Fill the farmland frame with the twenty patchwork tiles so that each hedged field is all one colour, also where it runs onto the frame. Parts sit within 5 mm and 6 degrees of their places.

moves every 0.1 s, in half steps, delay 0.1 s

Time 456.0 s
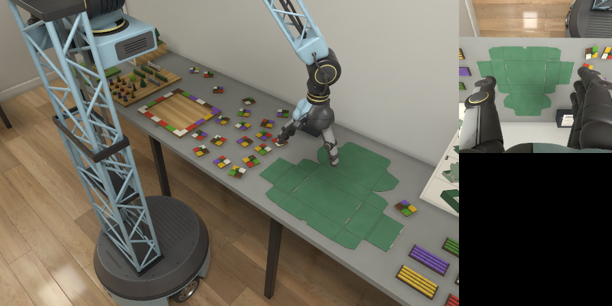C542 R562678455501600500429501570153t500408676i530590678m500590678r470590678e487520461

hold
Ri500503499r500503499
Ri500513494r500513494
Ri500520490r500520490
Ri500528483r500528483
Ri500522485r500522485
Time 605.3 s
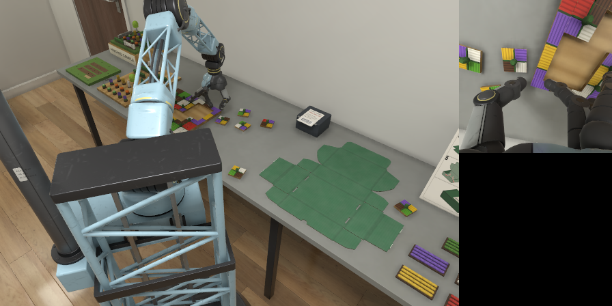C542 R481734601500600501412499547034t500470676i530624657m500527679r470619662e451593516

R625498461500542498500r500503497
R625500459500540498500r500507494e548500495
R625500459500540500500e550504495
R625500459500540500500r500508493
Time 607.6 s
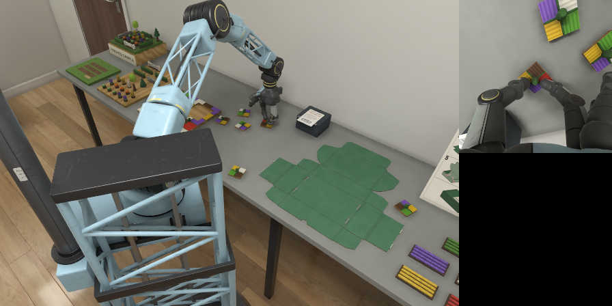C542 R540742583500600500458500591017t500478676i530624657m500518679r470625657e482600514

Rt500506500m500494500
Rt500502499m500496498r500499501
Rt500504497i500496503m500492496r500496504
R500500498t500507496i500493506m500488494r500493506
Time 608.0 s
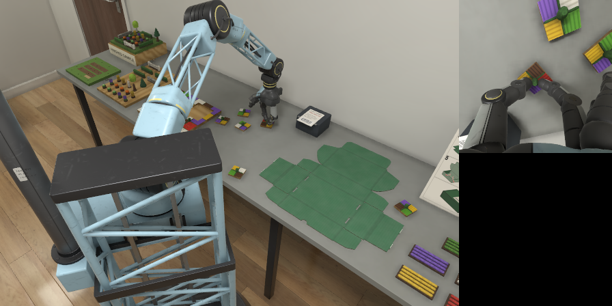C542 R540742583500600500458500591010t500481677i530624657m500515679r470625657e482601514

R500496498i500492506r500493506
R498488500i500492506r500492506
R496478501i500492506r500492506e489488498
R480460504500502500500i500492505r500492506e477474496
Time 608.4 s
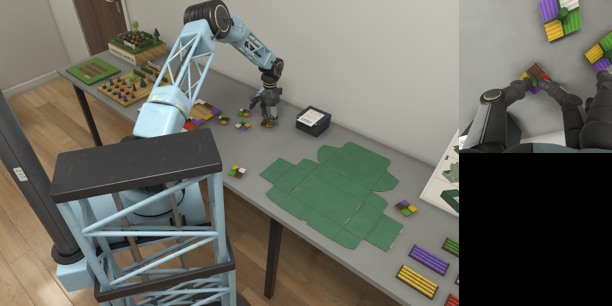C542 R540742582500600500459500591009t500481675i530616664m500514678r470617663e482600514

R461448507500504500500i500492505r500492505e464462494
R428456515500508500500i500492505r500492505e445462498
R402476520500510500500i500492505r500493504e431472502
R379494526498510500500i500492505r500493504e420484506
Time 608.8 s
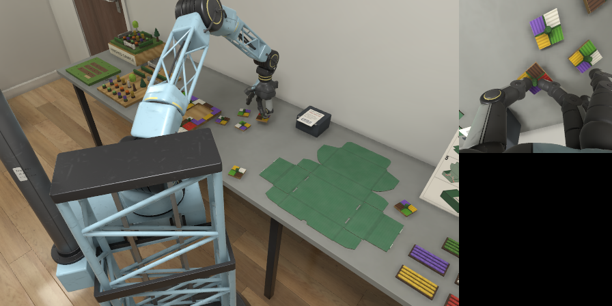C542 R532733584500600501461500592009t500481675i530606670m500514678r470607670e475593513

R370498525498512500500i500492504r500494503e414488507
R367498526500512500500e412490506
R367498526500512500500r500496502
R367500526498512500500i500498501r500496502
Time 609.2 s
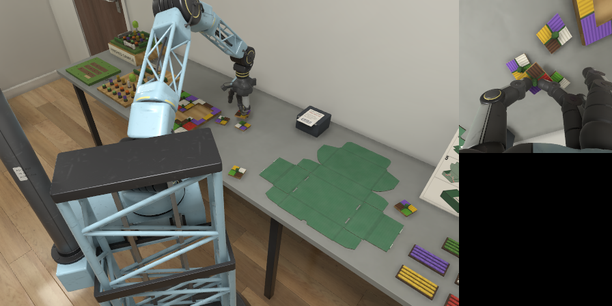C542 R510732588500600500468500595009t500481675i530598675m500514678r470600674e458590514

R367500526500512500500
R367500526500512500500
R367500526500512500500e414508497
R368500526500512502500e416512497
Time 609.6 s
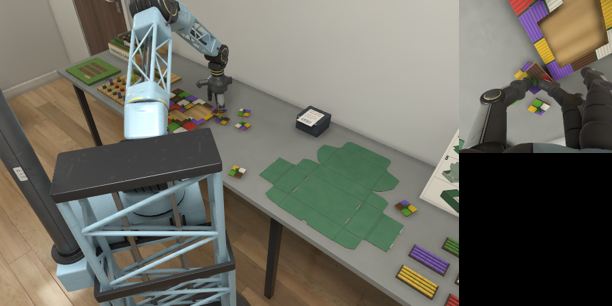C542 R479732594500600500478500597009t500481675i530595676m500514678r470596676e440590514

R368500526500512502500
R368498526500512500500
R369500528500512500500
R374504525500512500500
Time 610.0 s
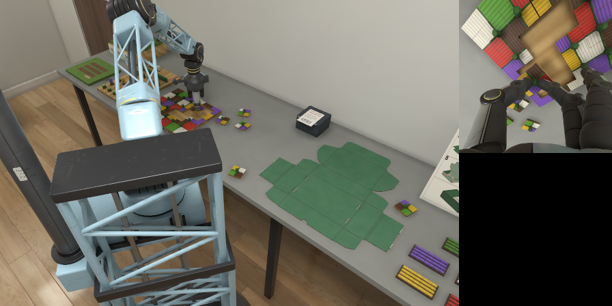C542 R455732599500600500485500599009t500481675i530595676m500514678r470596676e423593513

R388508522500510500500
R416512517500508500500
R443518510
R474518505502502502500
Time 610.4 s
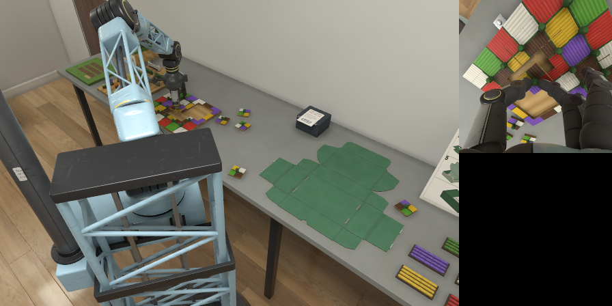C542 R428733604500600499494501600009t500481675i530595676m500514678r470596676e411598512

R490510502
R500504500
hold
hold
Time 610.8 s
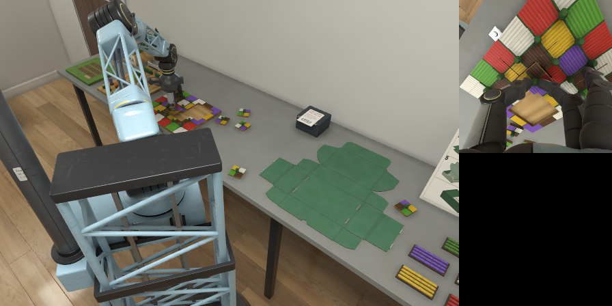C542 R424736605500600500495500600009t500481675i530595676m500514678r470596676e409600512

hold
hold
R502506500e494508501
R504512501
R502518500
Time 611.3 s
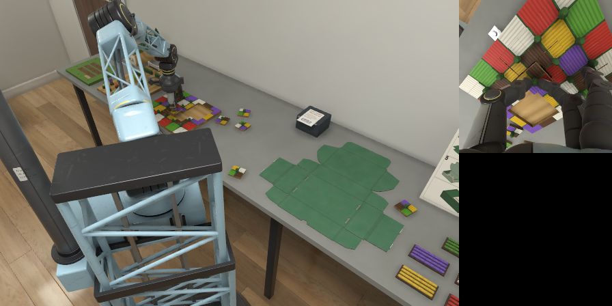C542 R425737605500600500495500600009t500481675i530595676m500514678r470596676e409600512

R502518500
R500516500
R498512502
R496508503
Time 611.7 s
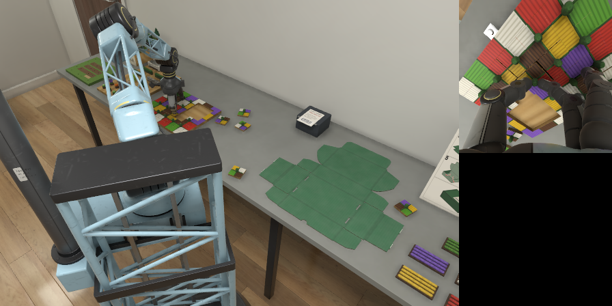C542 R425740605500600500495500600009t500481675i530595676m500514678r470596676e409603513

R495504505
hold
hold
hold
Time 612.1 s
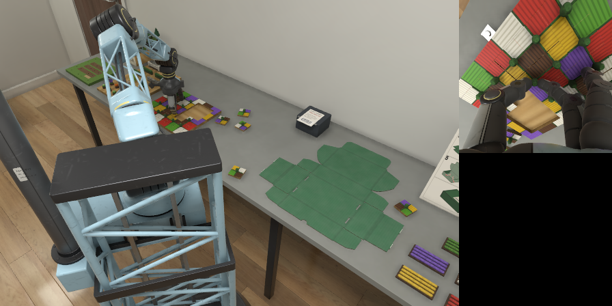C542 R424741606500600500495500600009t500481675i530595676m500514678r470596676e409604514

Rt500504499m500494498
R500500500t500499500m500499500
Rm500501500
R500498500t500499500
Rt500499500m500501500
R500494500t500499500m500501500
R500488500t500495500i500502499m500505500r500502499
R500480500t500491500i500515492m500510500r500515492
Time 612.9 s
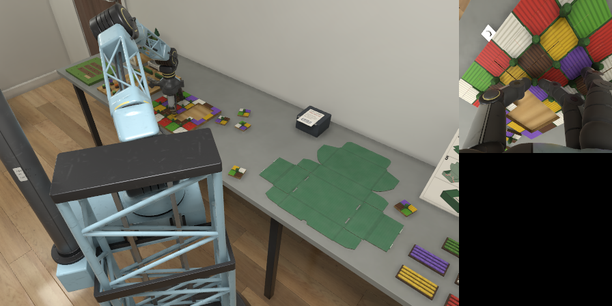C542 R424741606500600500495500600013t500479676i530595676m500516678r470596676e409604513

R502480500t500491500i500519489m500511500r500520488
R504482499t500495500i500522486r500520486
R519484494500498500500i500516489r500514489
R541484489500494500500i500510492r500510492
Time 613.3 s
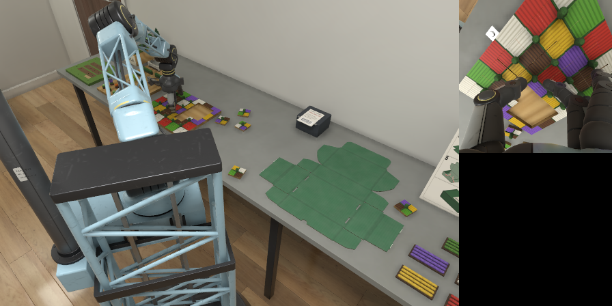C542 R424737606500600501495499600032t500471676i530613666m500526678r470614666e409601512

R576490480498490500500i500505496
R603496473498488500500i500504496
R625500469500488500500r500501499e564474507
R630500466500486500500i500502498e568474504
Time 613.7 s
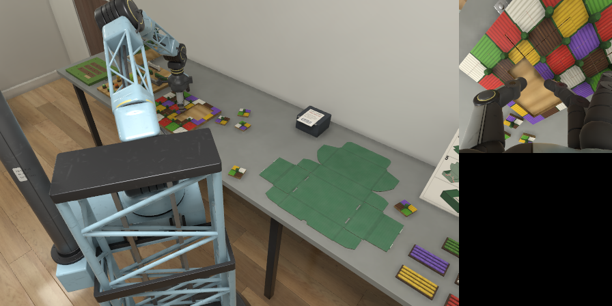C542 R438735602500600500489500599034t500471676i530623659m500527678r470624658e417596513

R632498464500484500500e576476505
R632500464498484500500e580480504
R628500467500486500500e578484502
R617498471500488500500
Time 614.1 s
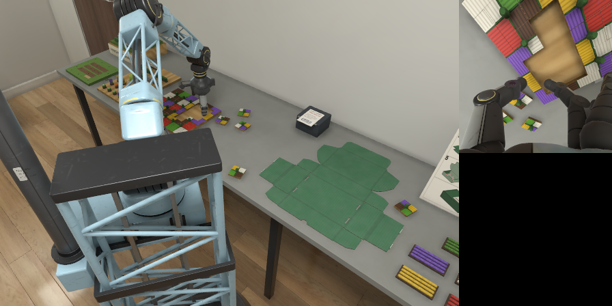C542 R465735595500600500478500597034t500471676i530625657m500527678r470624657e432591514

R587500476500490498500
R558500485500494498500
R527502493
R511500496
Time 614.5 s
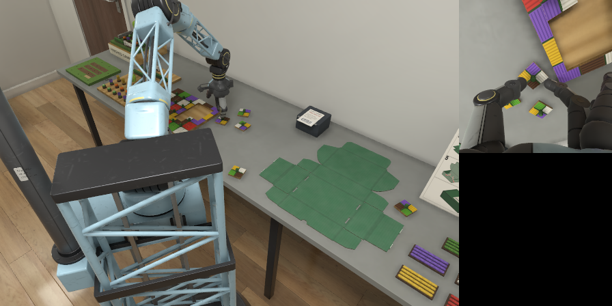C542 R483735591500600500471500596034t500471676i530625657m500527678r470624657e445589514

hold
hold
hold
hold
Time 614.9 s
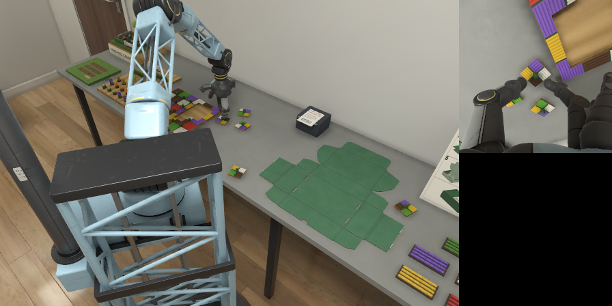C542 R486735590500600500471500596034t500471676i530625657m500527678r470624657e445589514

R500500500
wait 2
R498510500500498500500t500503500m500496500
R496522499t500505500m500495500
R496530499498498500500m500495500
R498530498t500505500m500495500
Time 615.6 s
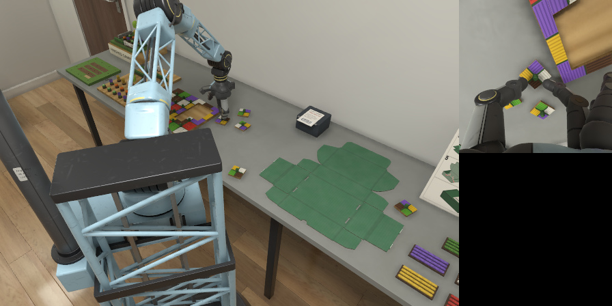C542 R485738590500600500470500595027t500474676i530625657m500524678r470624657e445590514

R498524500500498500500t500505500m500495500
R500516500t500505500m500495500
R500508500t500505500m500495500
Rt500505500m500495500
